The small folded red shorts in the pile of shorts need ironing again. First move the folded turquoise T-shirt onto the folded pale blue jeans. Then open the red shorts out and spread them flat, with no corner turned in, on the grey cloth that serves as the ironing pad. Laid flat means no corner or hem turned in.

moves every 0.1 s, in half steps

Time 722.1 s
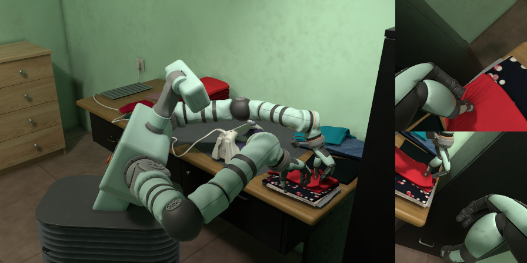C525 R570653492516599507590483540044t513511604i518568605m503568605e492633428 L605677542489599508420487558000t513468605i518459605m503459607e542639607

L489474504497500497500e500486504
L489468506
L488464508497500497500
L489468506497500497500
L491472505
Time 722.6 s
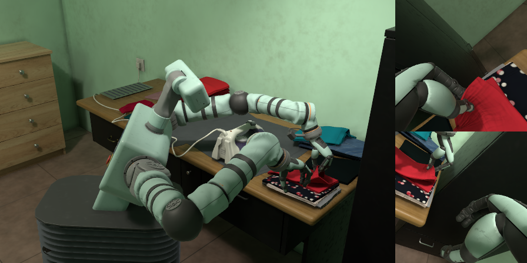C525 R570653492516599507590483540044t513511604i518568605m503568605e492633428 L603670543492600506419490558000t513468605i518459605m503459607e541634611

L494478504498500499500
L494484504
hold
hold
hold
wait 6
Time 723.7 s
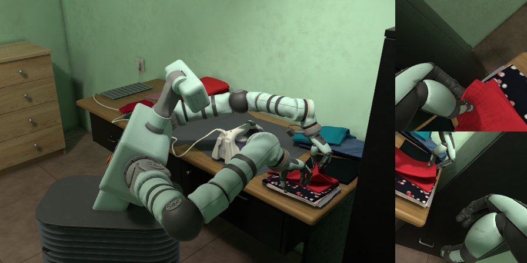C525 R570653492516599507590483540044t513511604i518568605m503568605e492633428 L602668543492600505419491558000t513468605i518459605m503459607e541633612

L493490506497500497500
L488482512496502494500
L483472518494502493500
L478462523493504490500
L471454529492504490500
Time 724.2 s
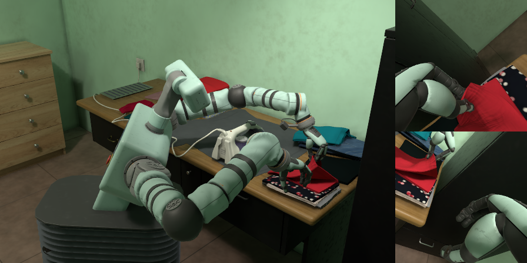C525 R570653492516599507590483540044t513511604i518568605m503568605e492633428 L599661547499600501420499560000t512468605i518459605m503459607e540631620

L467448533490504489500
L464448536491506487500
L464450536491506487500
L468454532490506489500
L472462527491506491500
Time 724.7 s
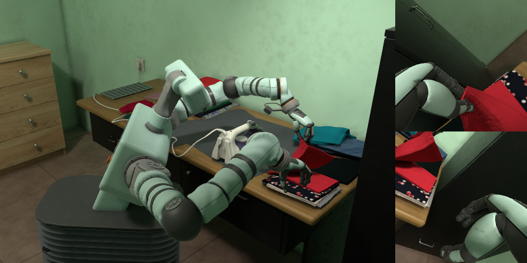C525 R570653492516598507590483540044t513511604i518568605m503568605e492633428 L591649556511599491424514563000t512468605i518459605m503459607e535627637

L479472521494504495500
L487480514497502497500
L493490506
hold
hold
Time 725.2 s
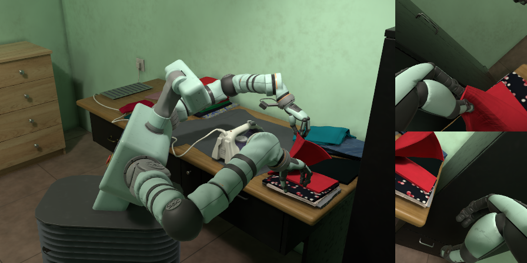C525 R570653492516599507590483540044t513511604i518568605m503568605e492633428 L589646558513598489425517564000t512468605i518459605m503459607e533627642

hold
hold
hold
hold
hold
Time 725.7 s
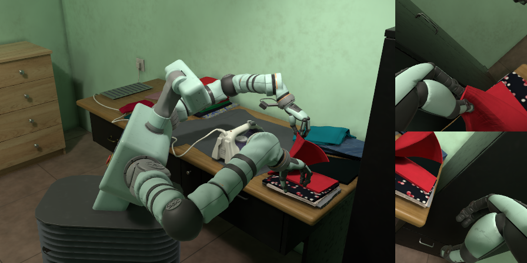C525 R570653492516599507590483540044t513511604i518568605m503568605e492633428 L589646558513599489425517564000t512468605i518459605m503459607e533627641

hold
L497496503
hold
hold
hold
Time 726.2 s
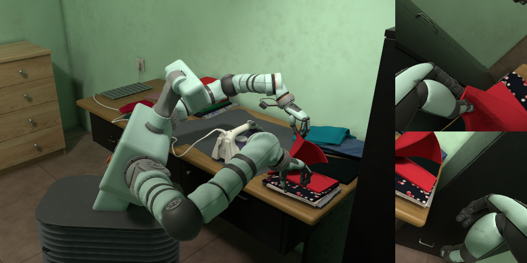C525 R570653492516599507590483540044t513511604i518568605m503568605e492633428 L589646558513599489425517564000t512468605i518459605m503459607e533627642

hold
hold
hold
hold
hold
